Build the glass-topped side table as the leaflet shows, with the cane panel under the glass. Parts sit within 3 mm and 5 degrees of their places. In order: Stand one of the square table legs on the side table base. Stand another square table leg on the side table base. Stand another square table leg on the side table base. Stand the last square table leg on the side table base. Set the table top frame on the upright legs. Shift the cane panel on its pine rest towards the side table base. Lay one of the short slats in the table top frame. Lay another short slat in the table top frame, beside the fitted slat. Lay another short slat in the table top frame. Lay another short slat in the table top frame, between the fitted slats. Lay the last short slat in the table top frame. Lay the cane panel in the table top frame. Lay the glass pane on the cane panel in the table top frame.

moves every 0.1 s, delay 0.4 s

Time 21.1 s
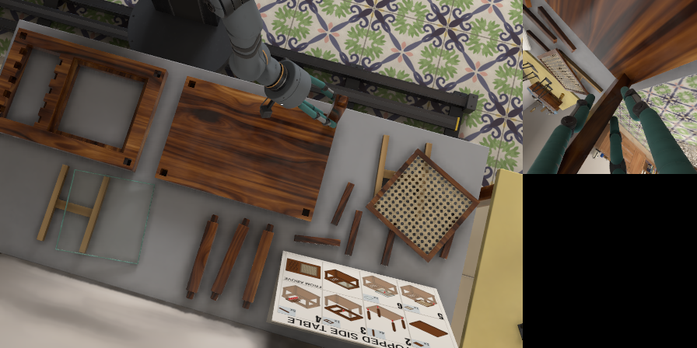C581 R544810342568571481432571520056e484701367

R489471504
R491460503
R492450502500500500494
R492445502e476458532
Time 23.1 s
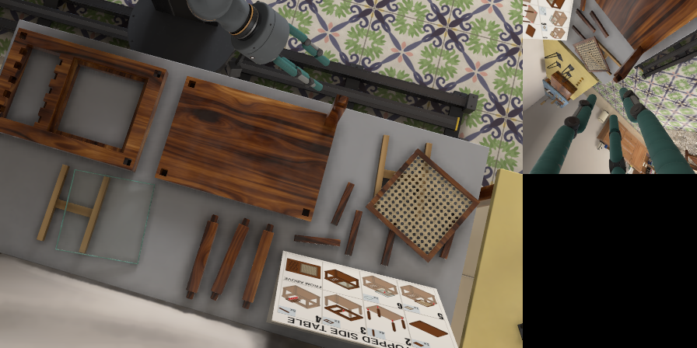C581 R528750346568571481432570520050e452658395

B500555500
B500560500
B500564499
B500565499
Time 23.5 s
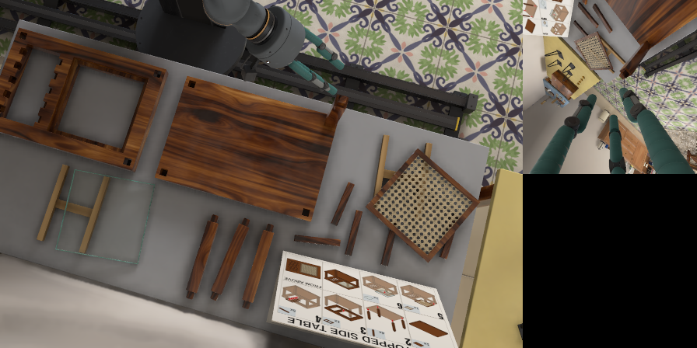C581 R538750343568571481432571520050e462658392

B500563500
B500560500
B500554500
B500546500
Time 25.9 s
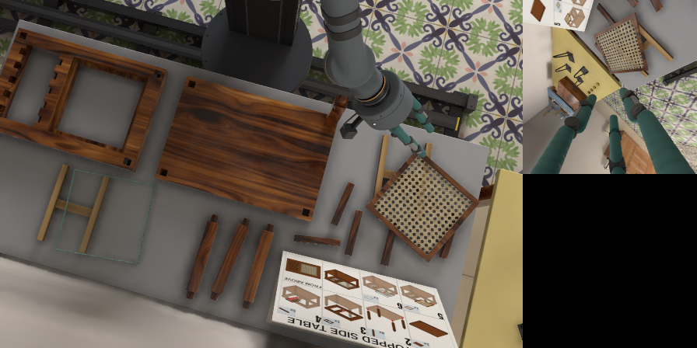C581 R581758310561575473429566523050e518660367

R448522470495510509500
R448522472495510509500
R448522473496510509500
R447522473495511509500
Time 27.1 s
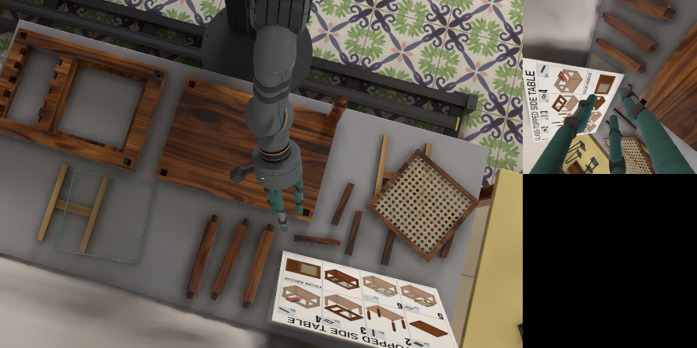C581 R512787271513580441422545544050e506678344

R448530489496508507500
R452531492496507506500
R462530494497506505500
R474526496497504504500
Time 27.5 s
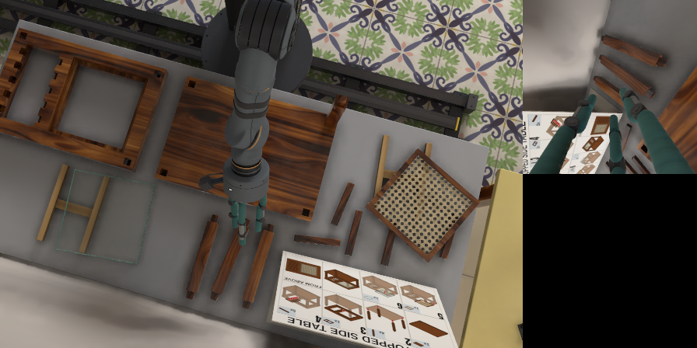C581 R492798264498577436424540551050e500693341

R488514498
R497504499499501501500
hold
R501500500
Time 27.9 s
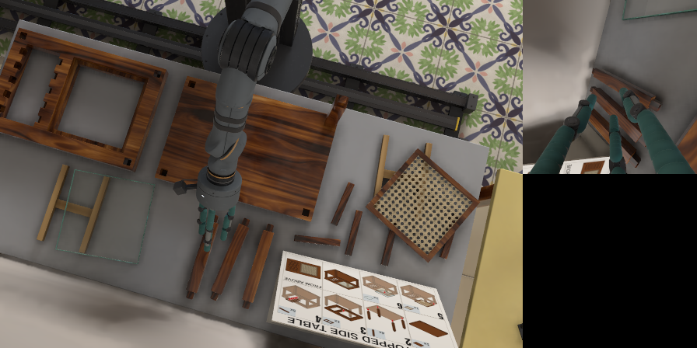C581 R468813259483573434426535558050e493710339

R500501498
R499508490
R497516481499500499500
R496519477
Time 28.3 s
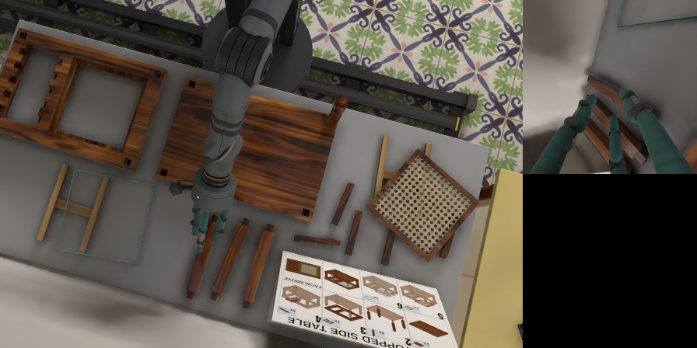C581 R465817259480572433427535559050e492715339

R495519478
R497516481
R497514485
R497511489
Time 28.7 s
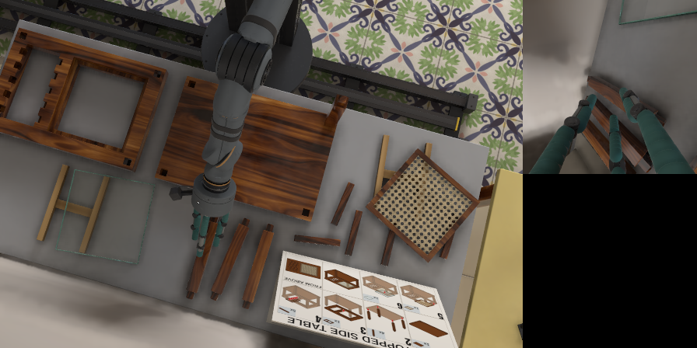C581 R464819256480572433427535559050e491720336

R497508492
R499504496
hold
hold
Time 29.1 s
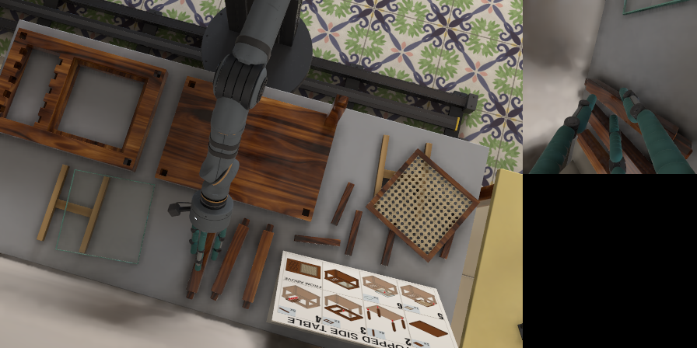C581 R462828246481571433427536559050e489730331

R500500500500501500460
R500500500500501500460
R501500500500500500460
R500500500500500500460
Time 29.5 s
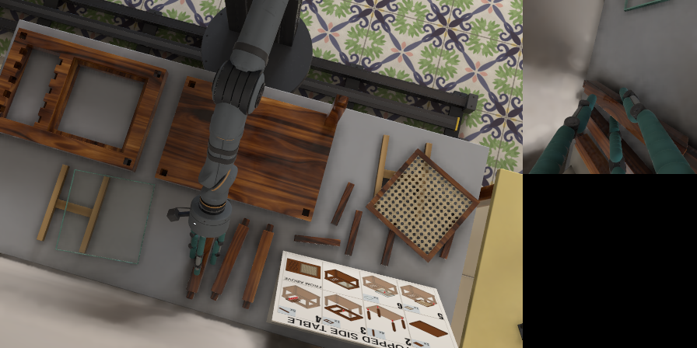C581 R462830244481571433427536558050e488733330

R500500500500500500463
hold
R500500500
hold
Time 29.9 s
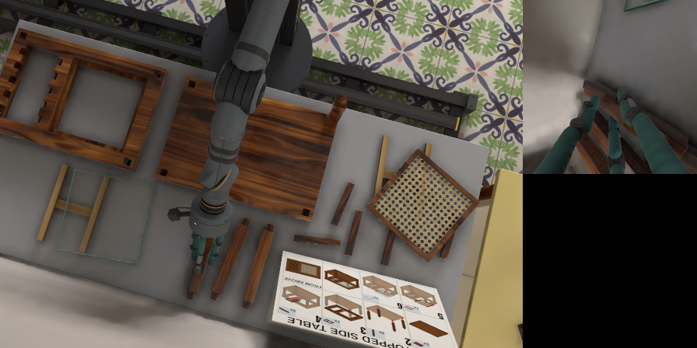C581 R462830244480571433428536559036e489733331

hold
hold
R500489500
R500477501
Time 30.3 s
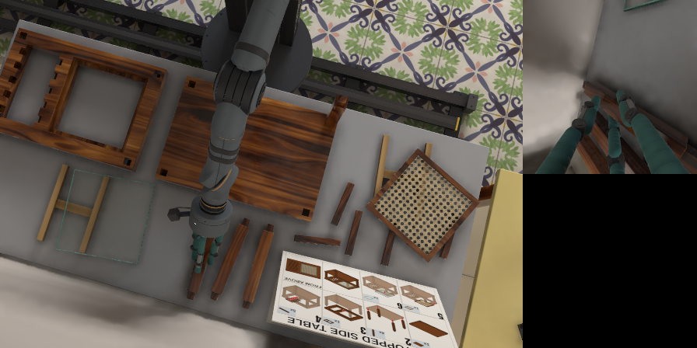C581 R462830244480571433428536559035e489733331

R498470504501499501500
R497471509503497502500
R494472522507494504500
R491473536512490506500
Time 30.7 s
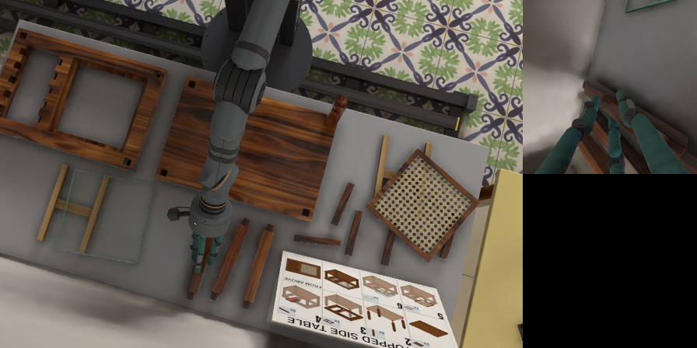C581 R462828244480571433428536559035e489732331

R490475548516487508500
R492478554519485510500
R494482557521484511500
R495484559523483512500
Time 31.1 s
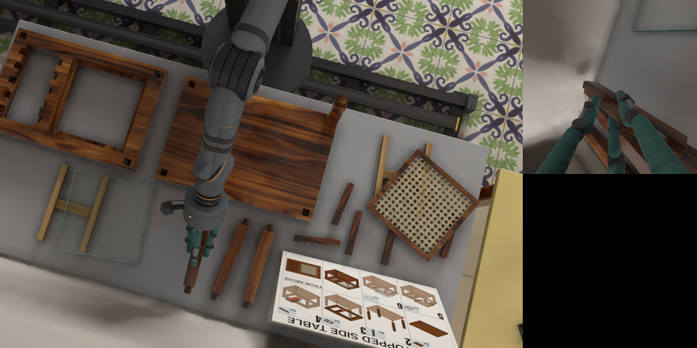C581 R460817249481574435424530557035e488717333

R496485560524481513500
R496486561525480513500
R497487562526480514500e507471507
R497489562526480514500e509478505
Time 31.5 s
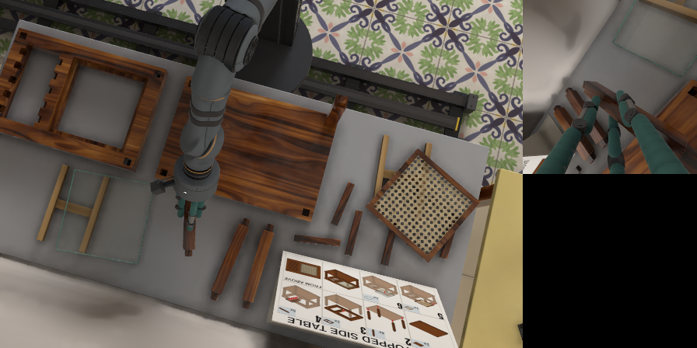C581 R457806275481587455409501540035e485696339

R497490562526480514500e512484505
R499491563526480514500e515489504
R499492562525481514500
R500494562524481514500
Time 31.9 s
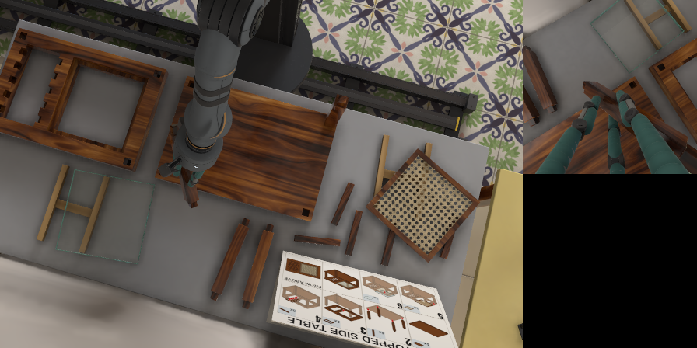C581 R455799301472594481404473506035e488681344

R501496562523482513500
R502498561522483513500
R502501558520485512500e519515500
R503505554517488510500e516521499
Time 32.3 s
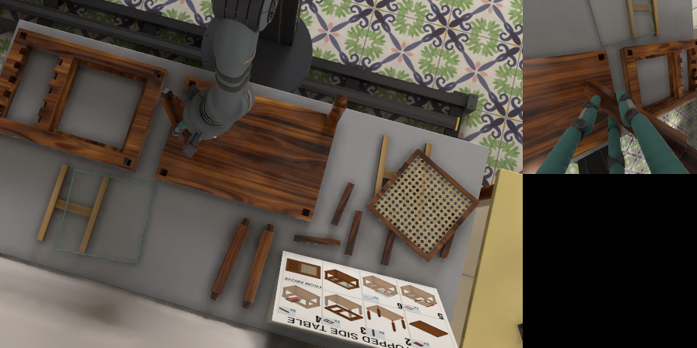C581 R454796327455589503415459466035e494676347

R504510544513491507500
R504512532509493505500e507525495
R502509517505496503500e505518499
R501503506502499501500
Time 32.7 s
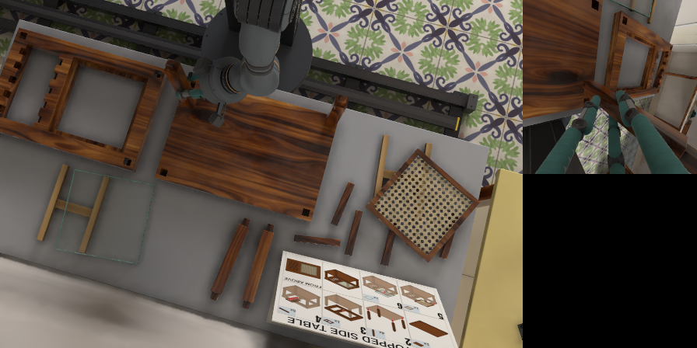C581 R455796353438577515435461435035e502679349

hold
hold
hold
hold
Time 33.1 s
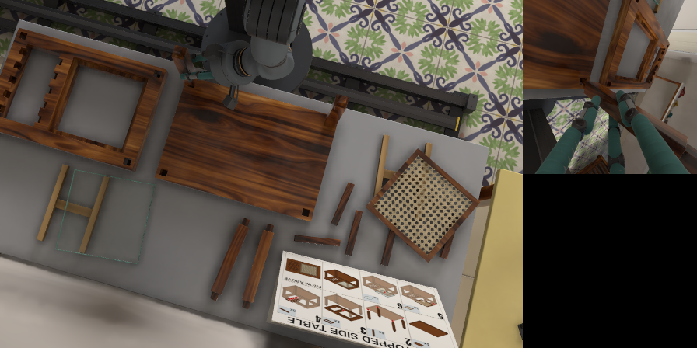C581 R456799364432571517444464425035e505688348

R499506502500500501500
R498513502
R499513501
R500511500
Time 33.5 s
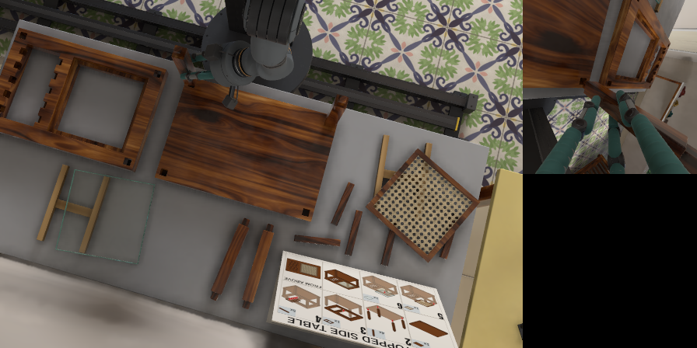C581 R456799364432571518443464426035e505688347

R500510501
R500511501
R500513500
R500512500
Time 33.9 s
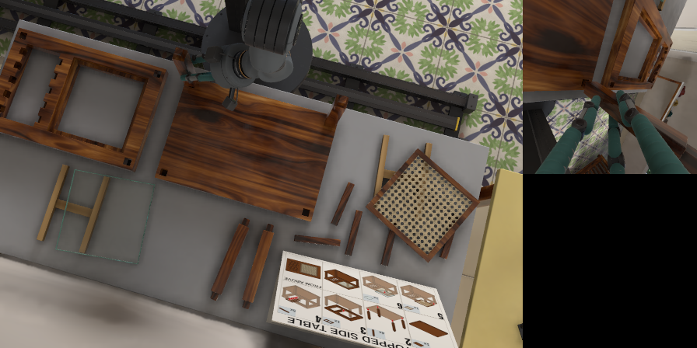C581 R456804365431571518444464426035e504693345

R500507500
R501503500
hold
hold
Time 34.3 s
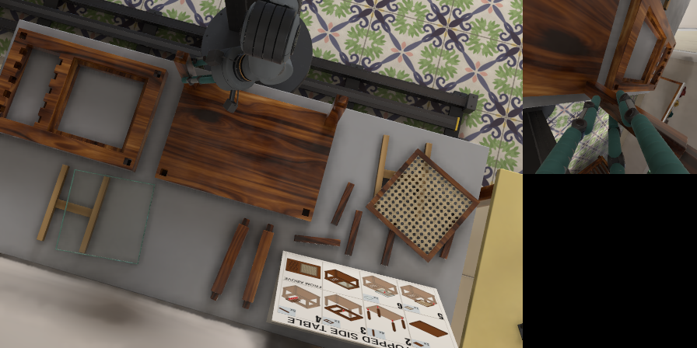C581 R456809365431570518444464426035e503698343

R501503500500500499521
hold
hold
hold
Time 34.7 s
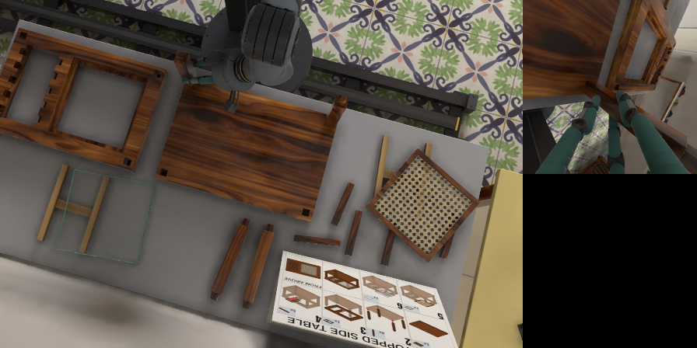C581 R455810365431570518444463426035e504700342

hold
hold
R504496499
R511488497
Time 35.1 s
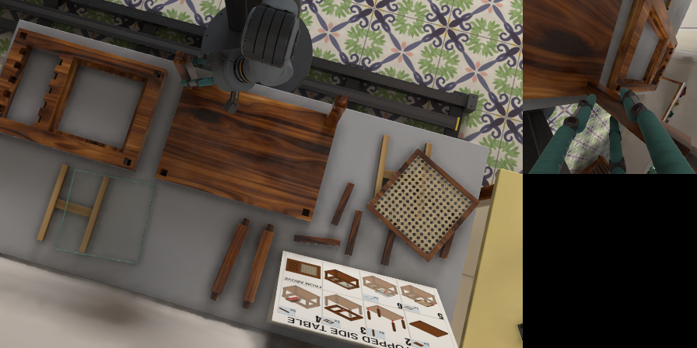C581 R456811365431570518444464426055e503701342

R517482495
R519481494
R518483490500499500500
R516486481499499499500
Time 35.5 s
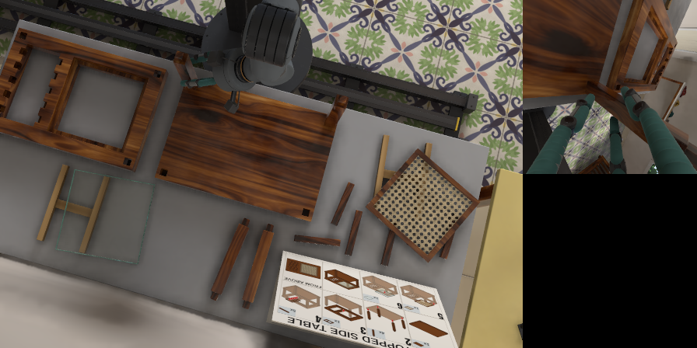C581 R457809365431570518443464426056e504700342

R511493468498498499500
R505502453496496499500
R501509445495495499494e503507493
R499513441494494498500
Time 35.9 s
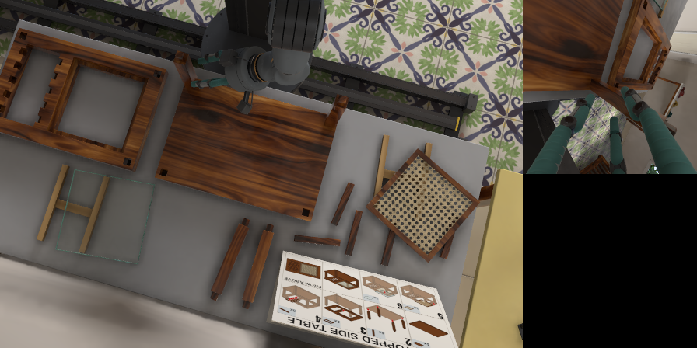C581 R465801361431571517445463425056e514691345

R499514442493493498500
R499514441493493497500
R499514440493492497500
R500513441492492497500
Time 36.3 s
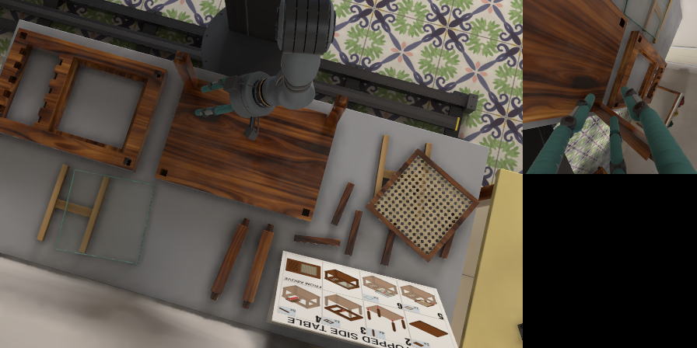C581 R467803340432572509448460425055e518690343

R502513441492491497500
R504512440492490496500
R506512440491490496500e495516493
R509511440490490496500e497518495
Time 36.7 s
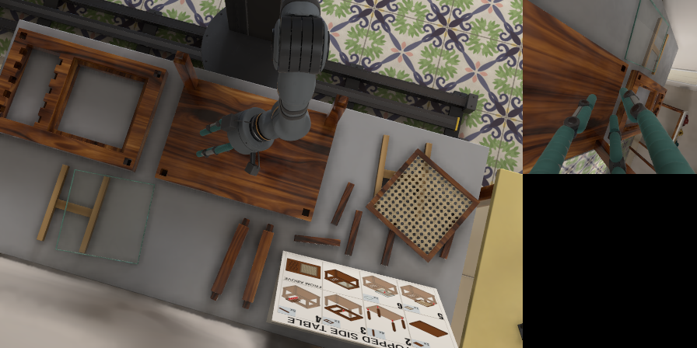C581 R467809315434575495454455424050e516696336

R513509442490488495500e497517497
R519506442489486494500
R527503446488485493500
R536500451487484492500
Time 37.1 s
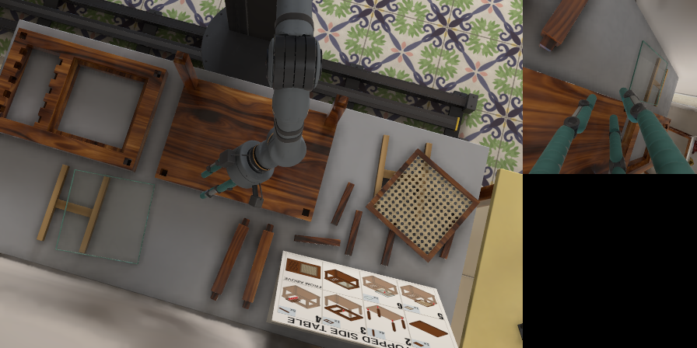C581 R469815289440577478461448424050e514703331

R545497460487483491500
R550495472488483491500
R546496482489486492500e514516526
R535502487492489494500
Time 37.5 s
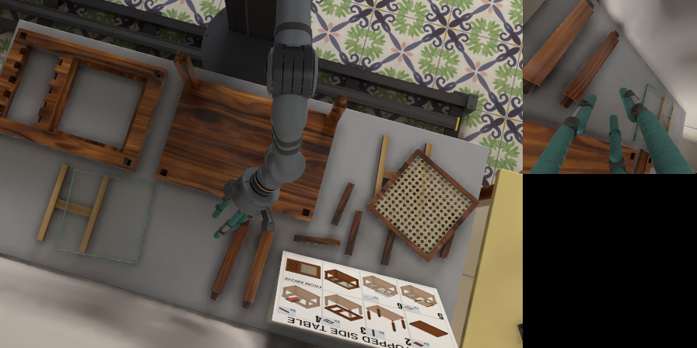C581 R479817265454577455471439426050e513710330

R521505491495493496500e506521517
R508504495
hold
hold
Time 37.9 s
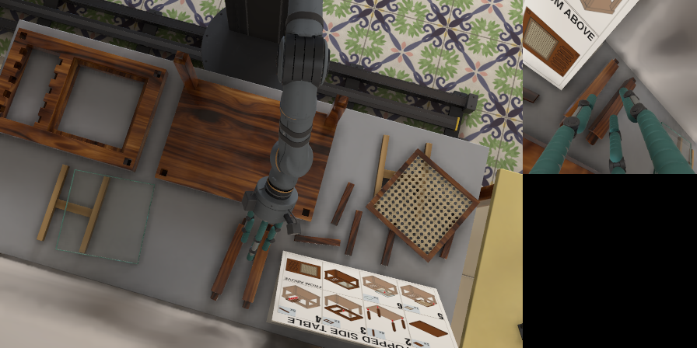C581 R499815254475572436478431431050e518714337

R501501501
R500506496
R497515487
R495521481
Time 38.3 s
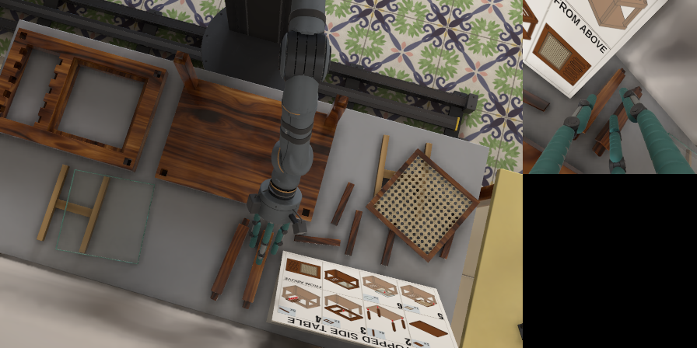C581 R502817252479571433479430432050e520720340

R495523481501499499500
R496519483
R496516485
R497514487
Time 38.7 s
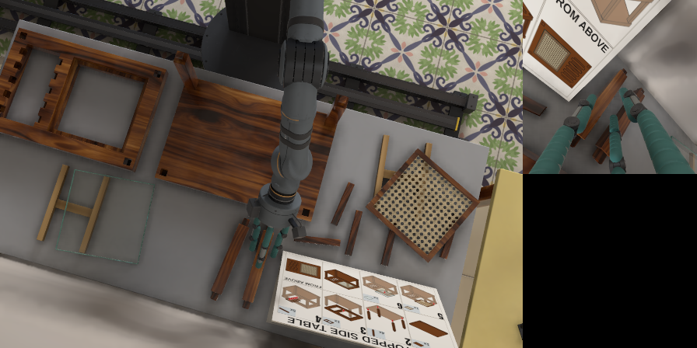C581 R502821249479571433479430432050e519723338

R497511490
R499506494
hold
hold
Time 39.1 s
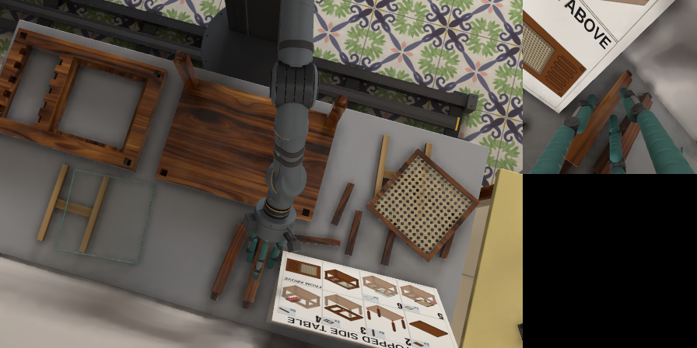C581 R500829242480572433479430431050e516731331

hold
R500500499500500500460
R500500499500500500460
R500500500500500500460
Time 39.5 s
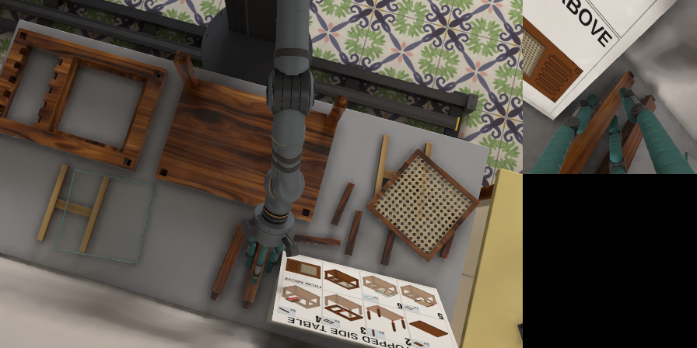C581 R499831239480572433479430431050e514735329

R499500500500500500460
R500500500500500500463
hold
hold
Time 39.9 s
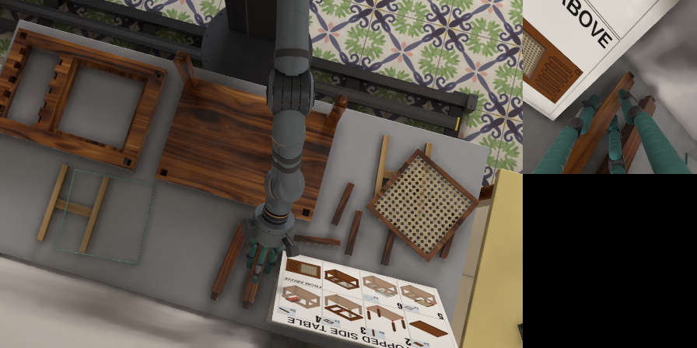C581 R499831239480572433479430431039e514735328

hold
hold
hold
hold
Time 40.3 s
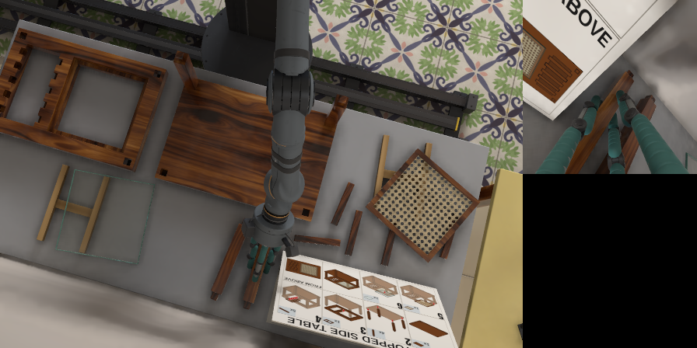C581 R499831239480572433479430431035e514735328

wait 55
R500488500
R500477500
R499470502500501499500
R495470504501503498500
R488470511503506495500
R482473519505510491500
